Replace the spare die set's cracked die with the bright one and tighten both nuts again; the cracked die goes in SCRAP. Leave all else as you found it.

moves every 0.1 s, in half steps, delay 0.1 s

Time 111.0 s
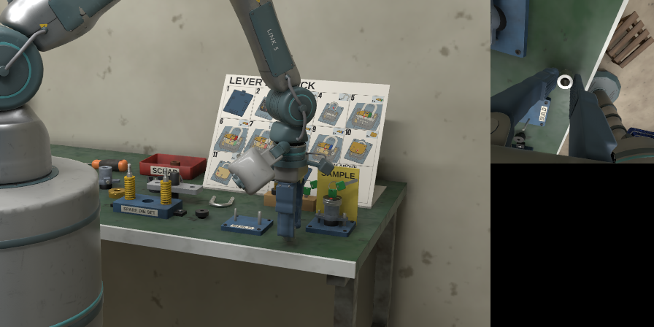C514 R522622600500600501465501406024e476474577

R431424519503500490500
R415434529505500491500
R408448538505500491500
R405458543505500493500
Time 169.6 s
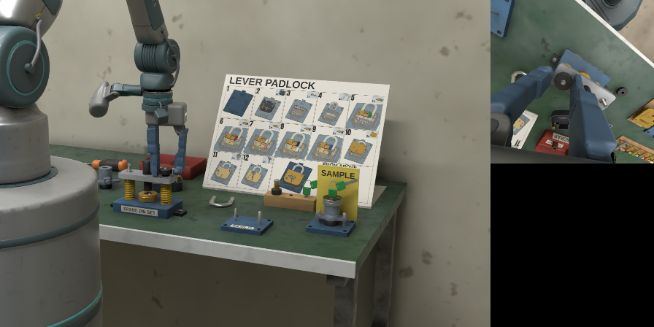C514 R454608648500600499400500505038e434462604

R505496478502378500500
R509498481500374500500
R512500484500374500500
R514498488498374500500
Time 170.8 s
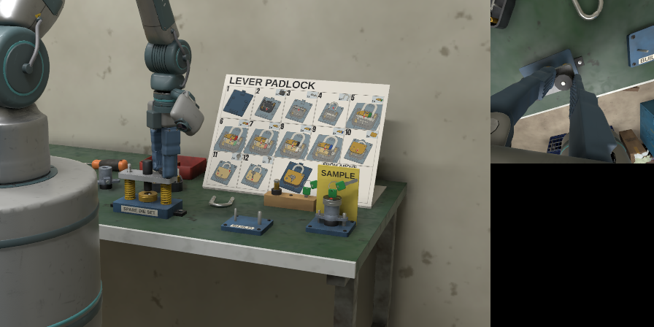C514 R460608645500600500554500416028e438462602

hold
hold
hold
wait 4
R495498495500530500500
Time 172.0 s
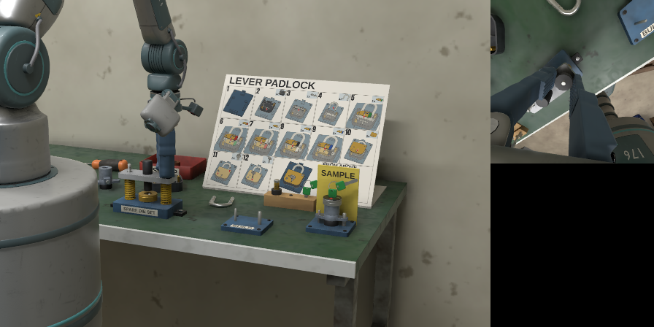C514 R459608644500600500510500401028e437461602

R490498497502548502500
R492498497502542500500
R492496499500540500500
R492496499500540500500
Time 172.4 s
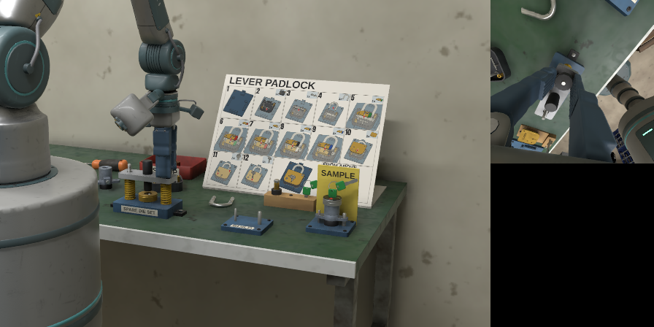C514 R457608644500600500478500402028e436461602

R492496499502538500500
R494498499502540500500
R494496499502540500500
R494496499502540502500
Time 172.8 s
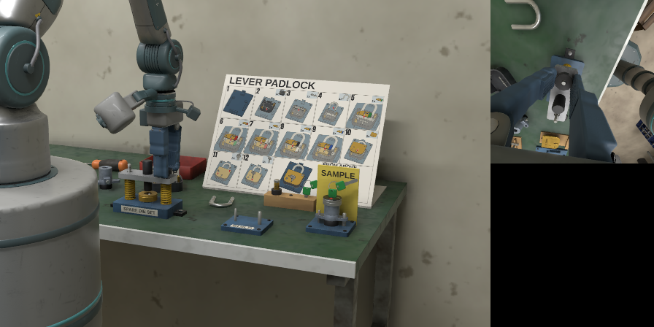C514 R456608645500600500452500412028e435461602

R494496499502538502500
R494496499500530500500
R496496499500522500500
R496496497500516500500
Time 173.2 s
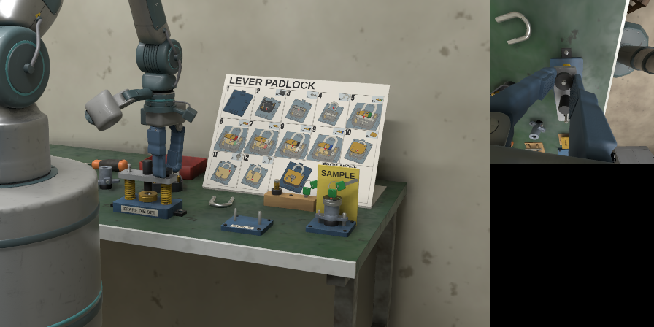C514 R456608645500600500435500424028e435461602

R496496497502516500500
R496496497502514500500
R496496497502514500500
R498498498500498500500
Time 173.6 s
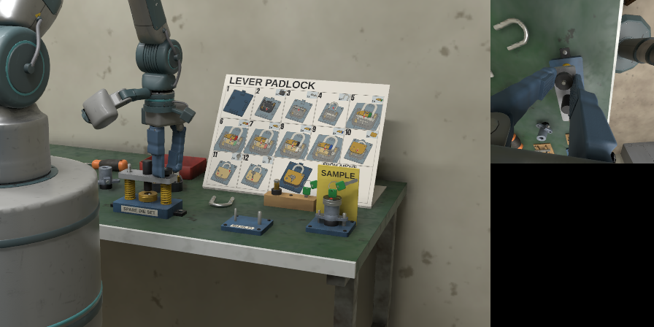C514 R456608645499600500429500430028e435461602

hold
hold
hold
hold
R498498498500498500510
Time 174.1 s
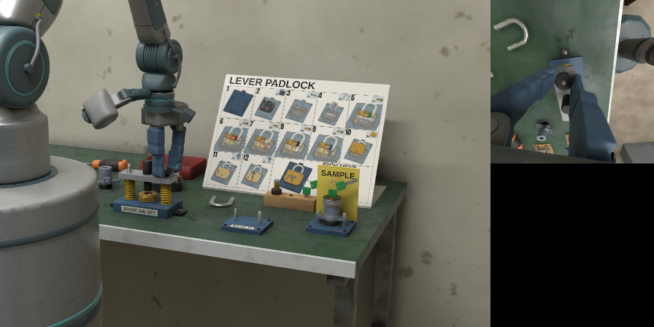C514 R456608645500600500430500428028e435461602

R498498498500498500509
hold
hold
R500490498
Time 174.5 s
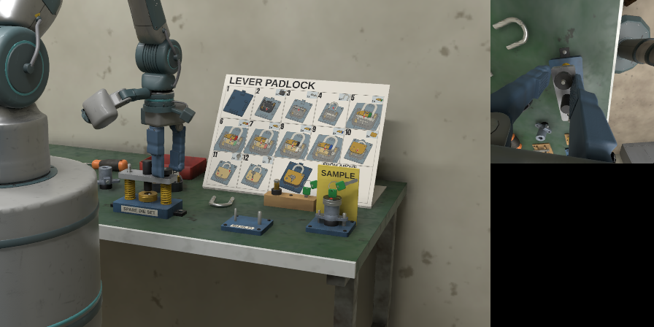C514 R455608645500600500431499428037e435461602

R499472496
R488452496500496500500
R470440500500490500500
R444444508500482498500
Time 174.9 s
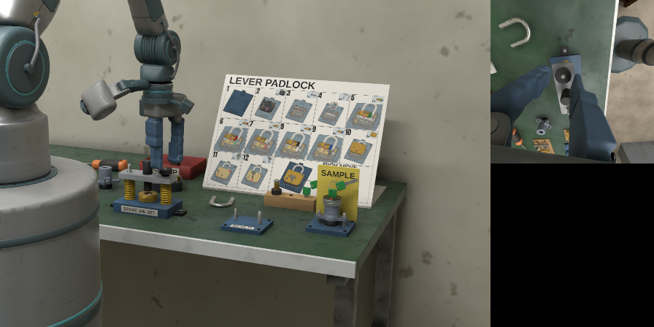C514 R453601645500600500433500426037e431456598

R415468517500478500500
R394496522500474500500
R388522523500474500500
R390538521500472500500
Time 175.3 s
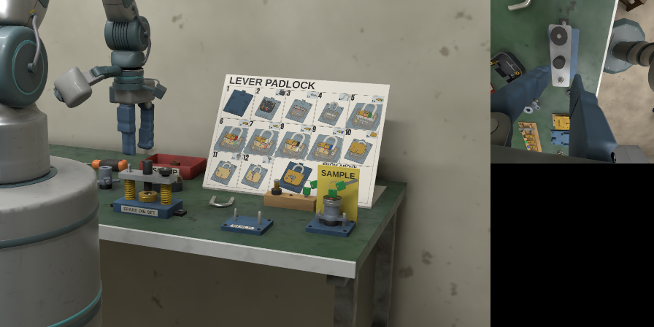C514 R434598649501600500447500415037e420454599

R394552520500472502500
R409564516500474502500
R434572511502480502500
R463568507502484502500
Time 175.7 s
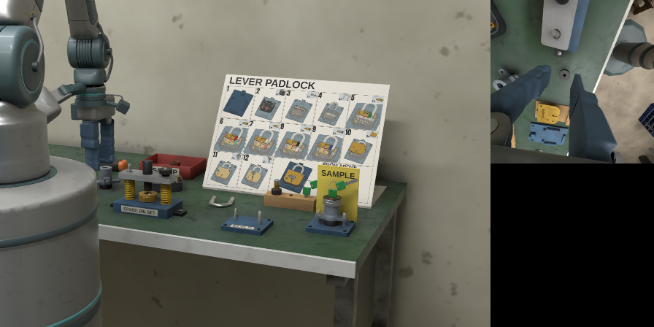C514 R415611653501600499463500407037e411462610

R486550502
R496530497
hold
hold
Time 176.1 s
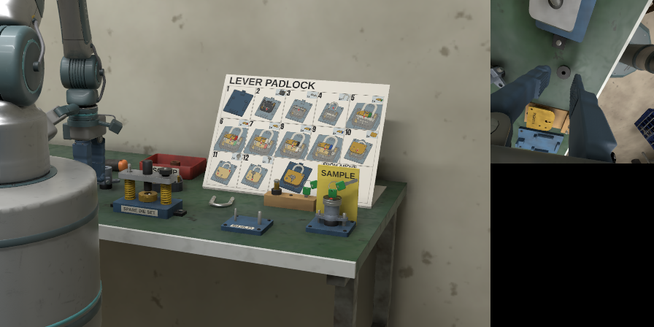C514 R413619653500600500466500406037e411467615

hold
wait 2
R502498498
R504498499
hold
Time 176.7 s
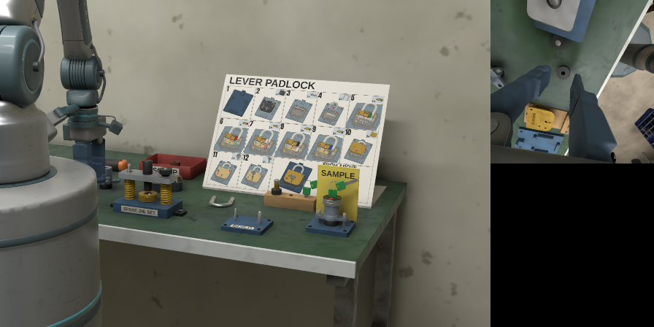C514 R414619653500600500466500406037e411467615

hold
hold
R500512500
R500528500
R500544500
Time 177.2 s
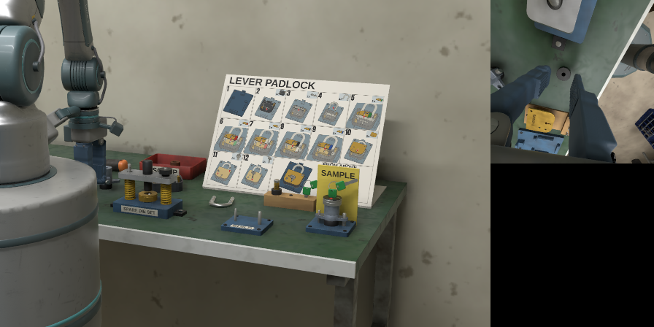C514 R414621653500600500466500406037e411469617

R500546502
R502536502
R502522502
R502508500
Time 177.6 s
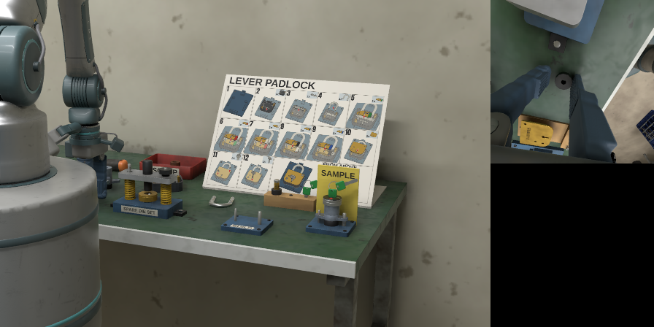C514 R414630654500600500466500406037e412475622

hold
hold
R500496498500500500485
hold
hold
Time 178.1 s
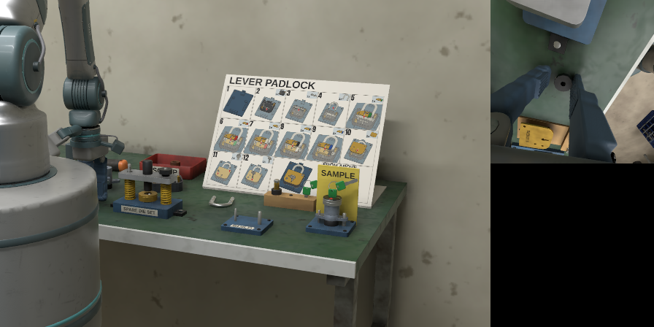C514 R414630654500600500466500406033e412476622

hold
hold
R500498498500500500492
hold
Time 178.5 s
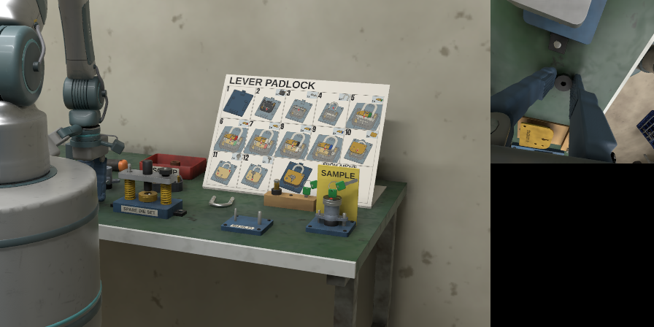C514 R414630654500600500466500406028e412476622

hold
R500480498502498500500
R503460496502494500500
R506440497500482500500
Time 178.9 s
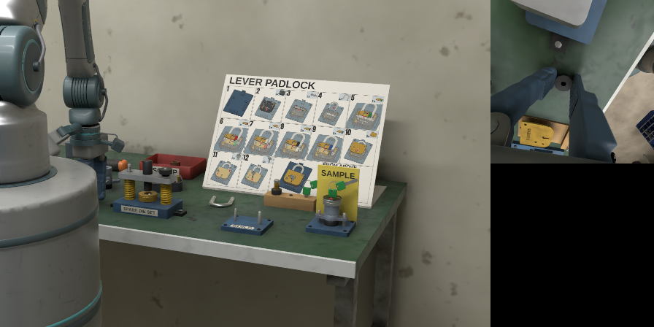C514 R414626655500600500468500405028e412473620

R513432496498470500500
R523428497500464500500
R533430494500462500500
R545434494500460500500
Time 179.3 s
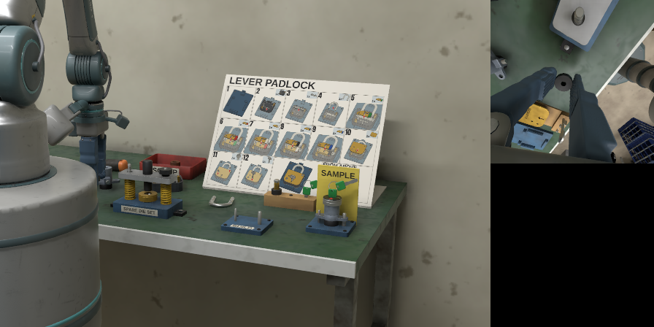C514 R419611654500600500494500400028e414463611

R553442493500460498500
R560448492500462498500
R562456490500462498500
R560468492500466500500
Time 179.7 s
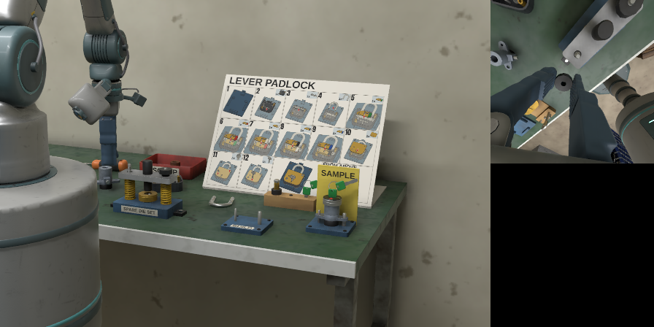C514 R431602653500600500522500402028e419457603

R553482493500470500500
R539500495498480498500
R525514495500488498500
hold
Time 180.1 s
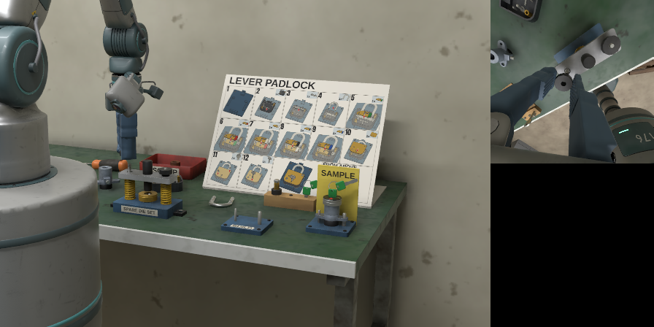C514 R438602653500600500534500406028e423458603

R503504496
hold
hold
R500498498500502500500
R500502498500516500500
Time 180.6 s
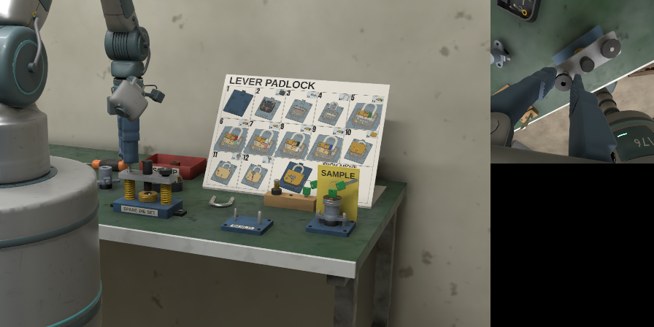C514 R438603652500600500534500406028e424458603

R498506498500530500500
R496506497500538500500
R496504497500538500500
R496504497500538500500
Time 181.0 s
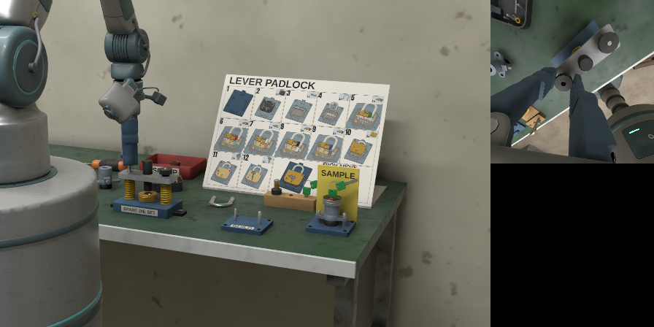C514 R438604652500600500514500401028e424459604

R496508497500538500500
R494508497500538500500
R494508497502538500500
R494506497502538500500
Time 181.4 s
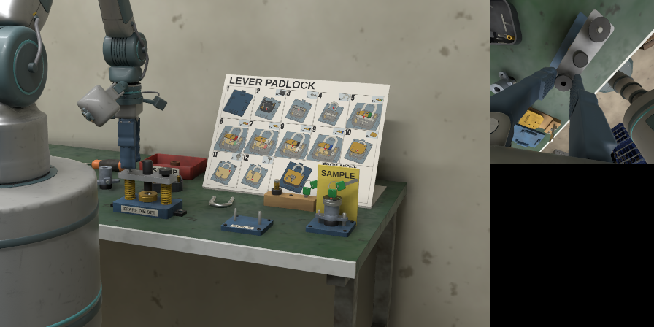C514 R437606652501600499487500401028e424460605

R496506497500536500500
R498502500500522500500
hold
hold
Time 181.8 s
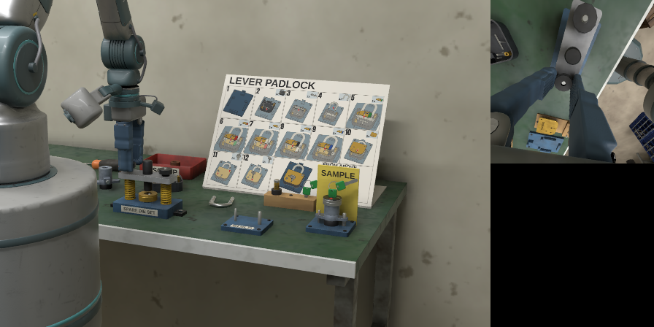C514 R436607652500600500467500406028e423460606

R494500501500534500505
R490500503500568500500
R487500506502586500500
R489500509502588502500
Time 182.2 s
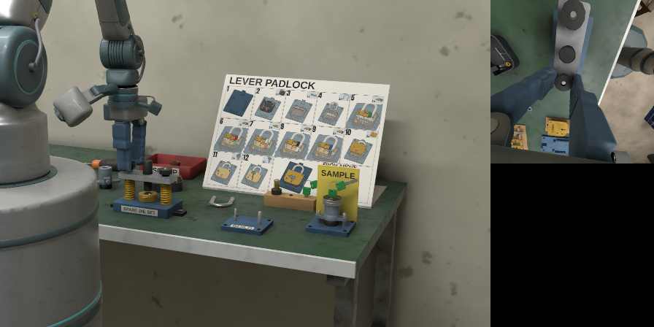C514 R435607653501600499440500420028e422461606

R491500509502588502500
R493500509502582500510
R493500507502552500507
R494496501502512500500
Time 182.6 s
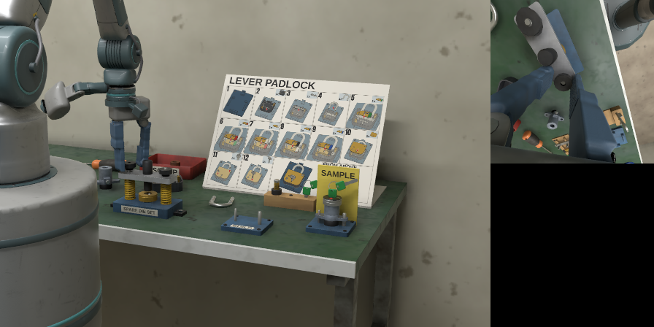C514 R434607654501600499406500467038e422461607

R499496490502454500500
R506496483502404500500
R513498482500378502500
R514498486500374500500
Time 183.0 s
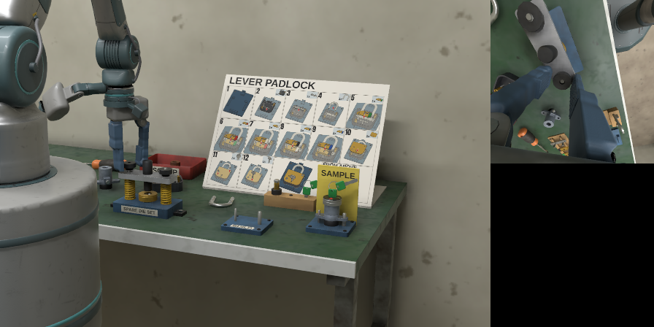C514 R434607653500600500426501433035e422460606

R517496490500374500500
R519496495498374500500
R518496498498374500500
R518498502500374498500
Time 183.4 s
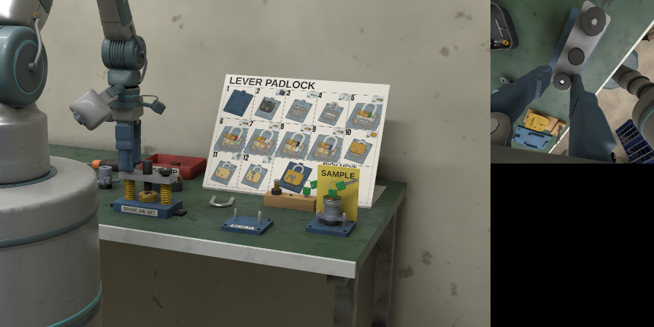C514 R437607652500600500506500400035e425460606

R518498504500374498500
R513498506500382498489
R505498507500424500500
R497498504500478500500
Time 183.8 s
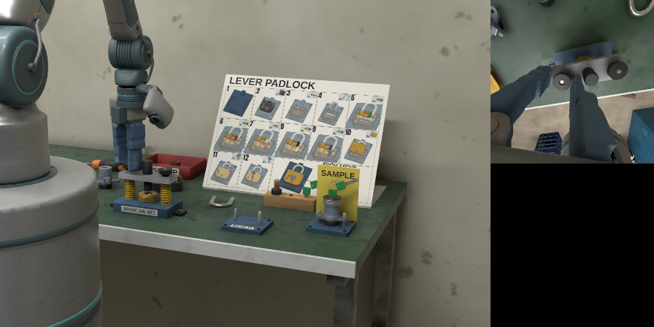C514 R440607653500600500579500438035e426461606

R492498497500546498500
R489498490500596498500
R487498490502622500500
R485498492502628500495
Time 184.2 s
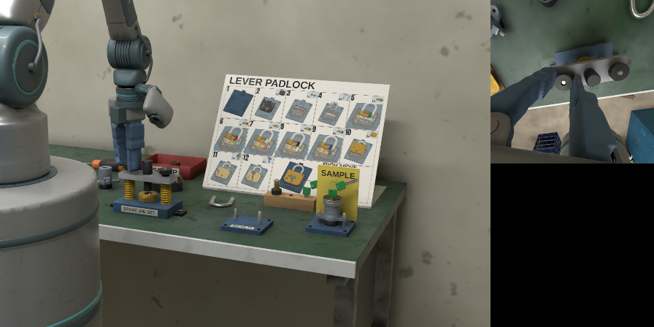C514 R439607653501600500540500408028e425461606

R484498496500628502500
R484498500502626502500
R483498504502624502500
R485498508502624502500
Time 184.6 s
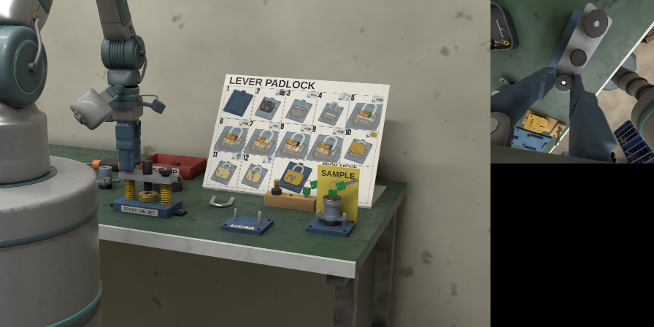C514 R436607652502600500463500407028e423461606

R488498511504626503500
R490498511504618501510
R491498507504576501507
R494498501502522502500
